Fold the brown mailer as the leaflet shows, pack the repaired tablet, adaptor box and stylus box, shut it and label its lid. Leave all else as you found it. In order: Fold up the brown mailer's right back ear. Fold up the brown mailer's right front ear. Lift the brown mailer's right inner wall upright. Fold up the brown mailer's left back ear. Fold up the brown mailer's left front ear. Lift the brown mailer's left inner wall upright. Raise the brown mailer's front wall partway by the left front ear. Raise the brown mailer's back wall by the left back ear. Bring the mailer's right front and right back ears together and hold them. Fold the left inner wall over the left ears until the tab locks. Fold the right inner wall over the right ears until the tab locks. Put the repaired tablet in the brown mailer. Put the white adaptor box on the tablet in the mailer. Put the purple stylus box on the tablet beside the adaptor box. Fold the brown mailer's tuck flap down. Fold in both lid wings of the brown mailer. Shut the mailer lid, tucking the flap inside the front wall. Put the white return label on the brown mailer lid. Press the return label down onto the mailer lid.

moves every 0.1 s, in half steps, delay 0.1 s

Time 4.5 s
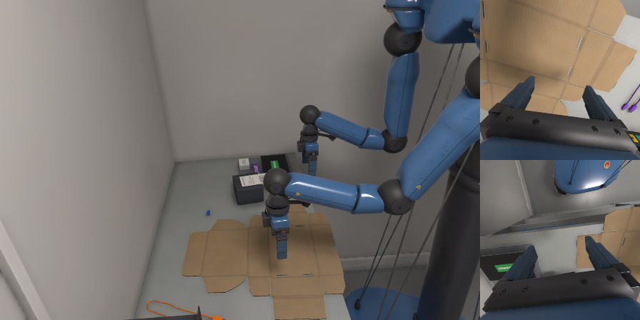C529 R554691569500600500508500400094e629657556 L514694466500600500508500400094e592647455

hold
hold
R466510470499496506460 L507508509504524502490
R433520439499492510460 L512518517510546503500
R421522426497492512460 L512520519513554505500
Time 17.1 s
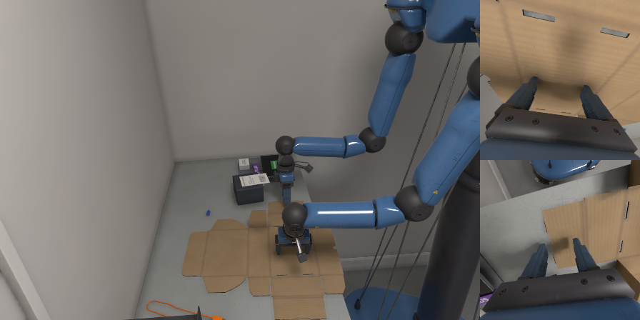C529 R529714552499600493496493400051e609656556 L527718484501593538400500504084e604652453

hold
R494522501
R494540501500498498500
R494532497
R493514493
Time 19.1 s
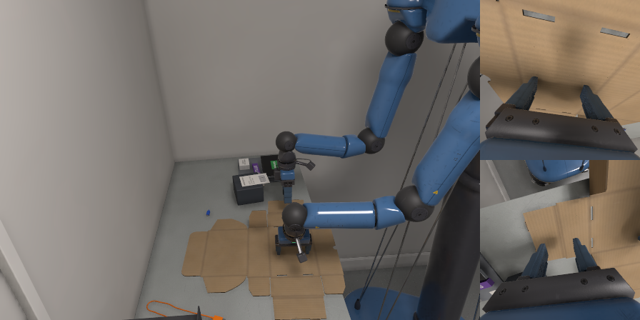C529 R529703538499600494497494400051e607655554 L527718484501593538400500504084e604652453

R494508466500500502460
R495516491503500512460
R496518517507502523460
R495520529508502531500
R495518529509500529500
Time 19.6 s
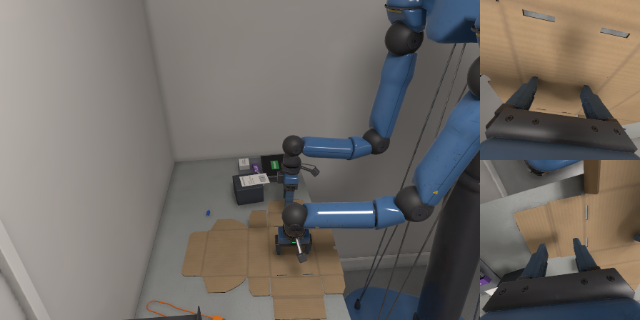C529 R529706537484599498497498400051e615657554 L527718484501593538400500504084e604652453

R496512517506500517500
hold
R494504501500500500460
R494502501500500500472
hold
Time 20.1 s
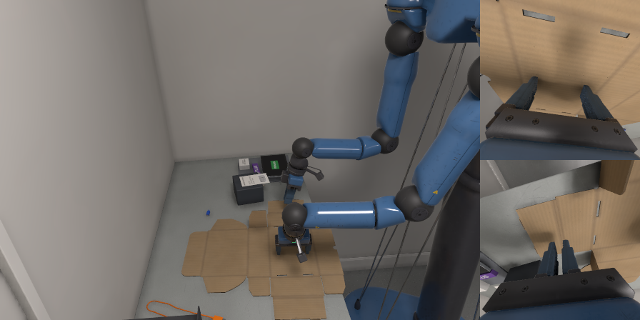C529 R529707539475597501497500400010e620657555 L527718484501593538400500504084e604652453

hold
hold
hold
R496456484497494508540
R497412476492488519540
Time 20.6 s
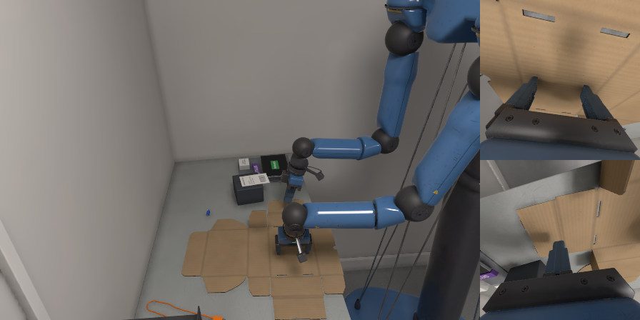C529 R529702538473596499499499400000e621657556 L527718484502593538400500504084e604652453

R498412500492492519540
R496434533495500513540
R492476569498512502536
R492520589499518488500
R491564565499512474500
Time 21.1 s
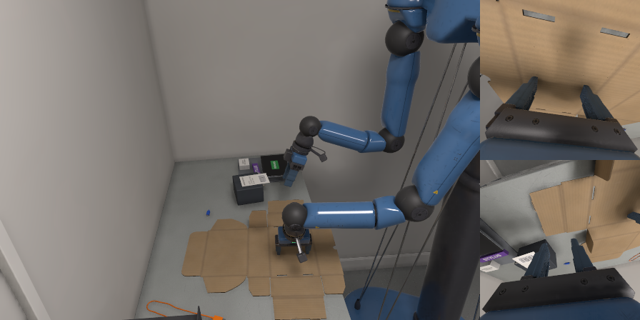C529 R529689547464593496497495400050e625657557 L527718484501593538400500504084e603652453

R493594531500502464500
R494602505497494460500
R497592492498490460500
R497560492499494472500
R496528496499498488500
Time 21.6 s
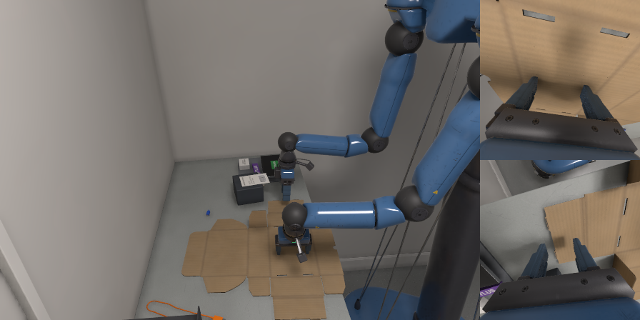C529 R529713553498600494496494400051e609656556 L527718484502593538400500504084e604652453

R498510498
R496504498
hold
R494502499500500498500
L500526500
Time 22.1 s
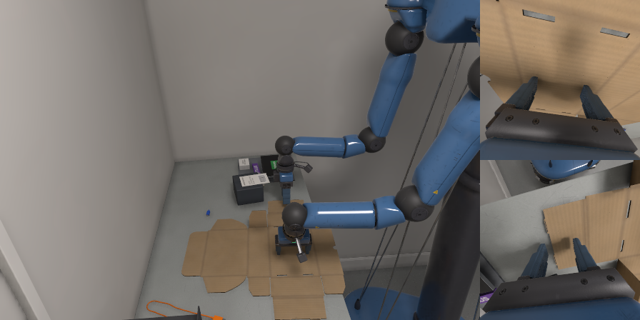C529 R529714552499600494497494400051e608656556 L527718484501593538400500504084e603652453

hold
R496506500
R498522498
R497538494
R497532492
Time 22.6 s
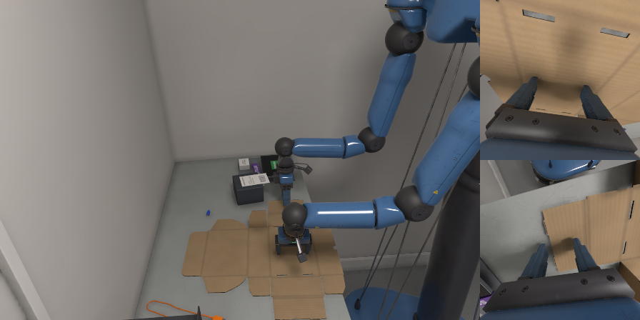C529 R529718552500600493497493400051e608656556 L527718484501593538400500504084e604652453

R495516491
R495506489
R494504485
R494498487
R495490493
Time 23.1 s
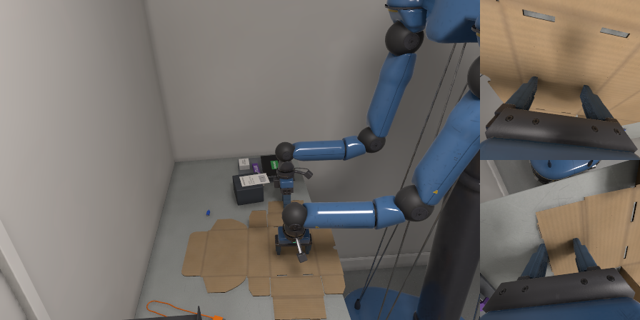C529 R529719550500600494496494400052e608656556 L527718484501593538400500504084e603652453

R495480493
R495474489
R494470485
R496470480
R495470476
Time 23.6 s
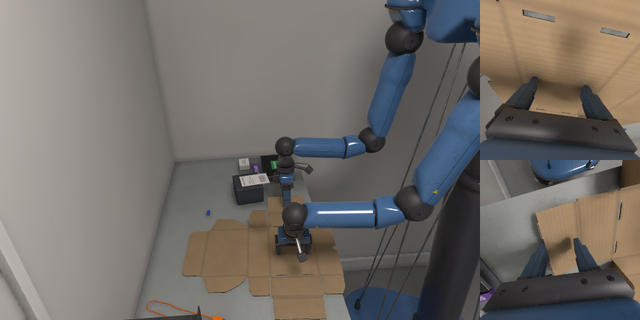C529 R529711548500600494496494400052e608656556 L527718484501593537400500504084e604652453

R495470470
R494472464
R494476460
R493480457
R493484457
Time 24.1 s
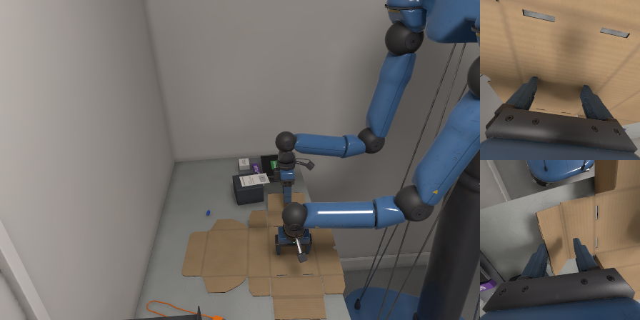C529 R529704540500600494496494400051e607655554 L527718484501593538400500504084e603652453

R493496458
R494508464500500502460
R495516489504500514460
R496520515507500523460
R497520528507500529500
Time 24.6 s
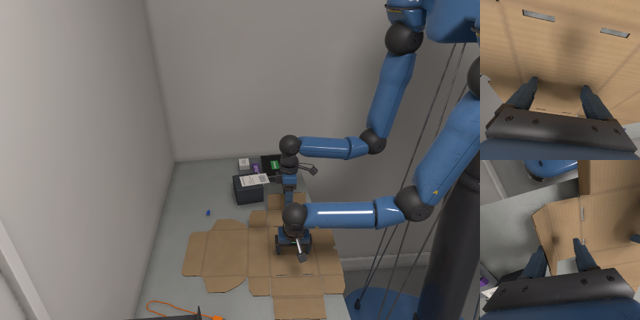C529 R528704534492600496497496400051e608655553 L527718484502593538400500504084e604652453

R497518528507502529460
R496514517506502517467
R494508505503500506500
hold
hold
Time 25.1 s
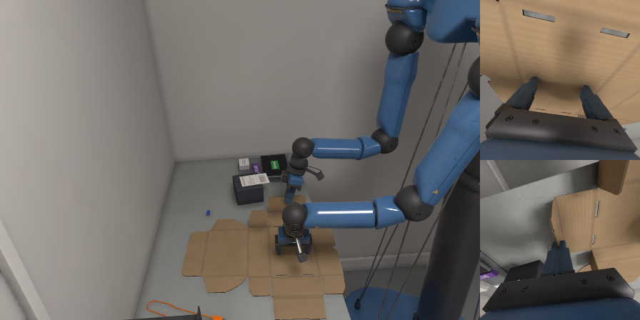C529 R529706538476597501496500400003e619657555 L527718484501593538400500504084e603652453

hold
R496498496502500500500
R495488494506500499500
R494472487512500499500
R494458479518500500500
R494456468520500500500
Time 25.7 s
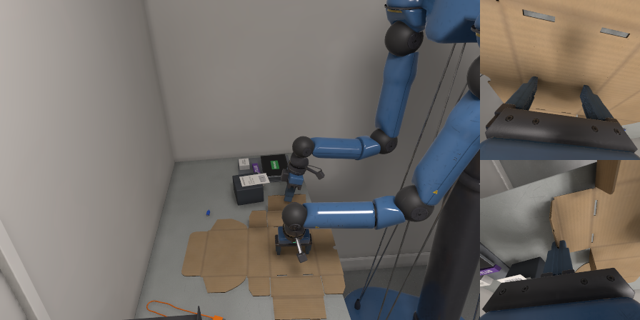C529 R529701537476597508496507400002e617657554 L527718484502593538400500504084e604652453

R494460462518500498500
R493466458516498498500
R493472455516498498500
R492478451516500498500
R492484447514500498500
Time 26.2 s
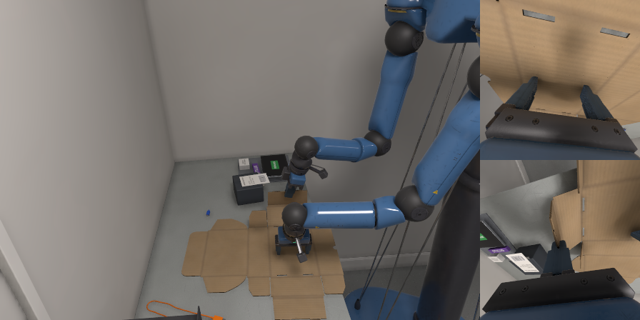C529 R528692527477594525496525403002e610656549 L527718484502593538400500504084e604652453

R494492444514498498500
R492498451510498499500
R495504489490500499500
R495506529470500499500
R495510549460500501500
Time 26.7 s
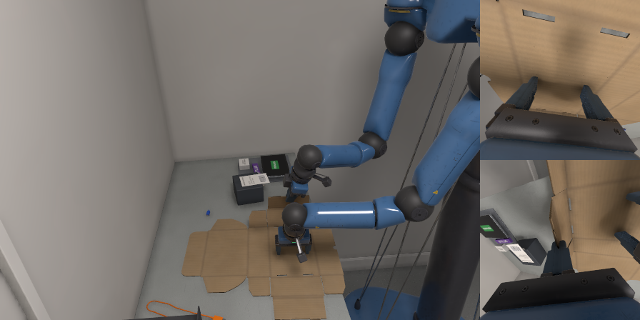C529 R528688517477592533496533406002e604653542 L527718484502592538400500504084e604652453

R496514551458500501500
R495518547460500501500
R497520541464500500524
R495514523476500501500
R495508507
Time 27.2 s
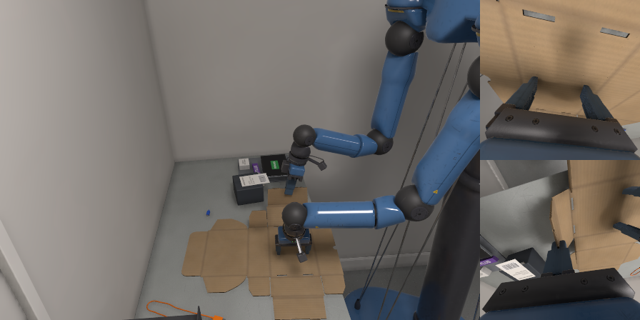C529 R528690530476597498497497400002e615657553 L527718484501593537400500504084e603652453

hold
hold
hold
R494498501
R494468503
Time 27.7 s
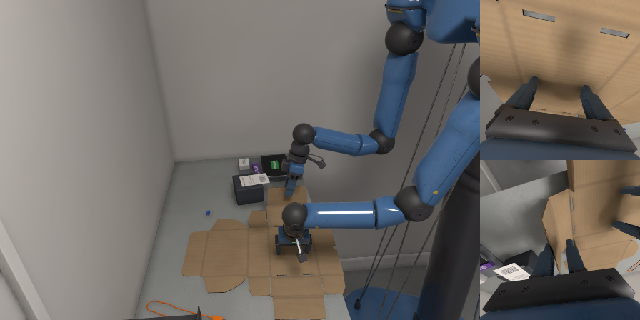C529 R528691530475597494497493400026e616657554 L527718484502593538400500504084e604652453

R494442503
R494454503
R494480501
R494496499
hold
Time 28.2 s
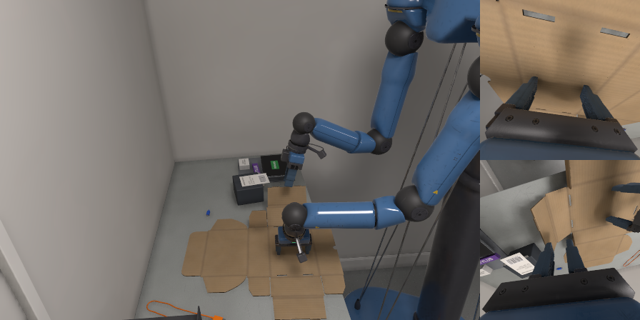C529 R529681531475597494497493400026e613656553 L527718484502593538400500504084e604652453

hold
R494502501
hold
L500512500
L498490498
R496502498 L496470486498486502466
L494460466496464504500
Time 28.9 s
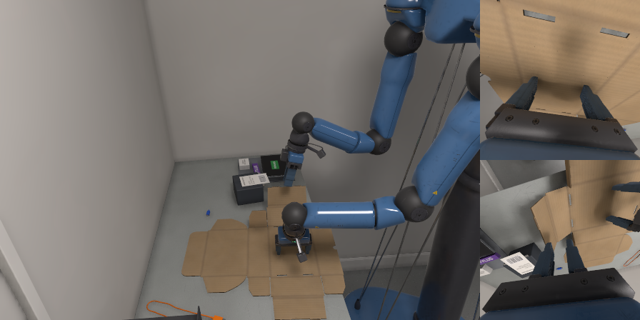C529 R528681531476597494496493400026e613656553 L527717484502593537400500504084e604652453

R504502485500486502540 L497464454494450505500
R504508461500462504540 L494466450494446505500
R500516446501448506540 L488472449496446502500
R495518442501444508540 L478478450498446500500
R493518438499442508540 L466486449498446498500
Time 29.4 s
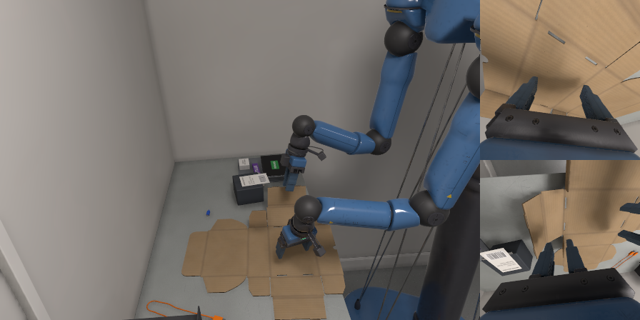C529 R528683524475596489521494402026e613656553 L524707472483594530408496461077e614655450

R495518438499442508540 L456494451499446494500
R497518440499442508534 L452500451501446492500
R497518438499442510500 L452500451499446490500
R499526440499442510500 L450500451499446490500
R499538442499442506500 L448502452501446490500
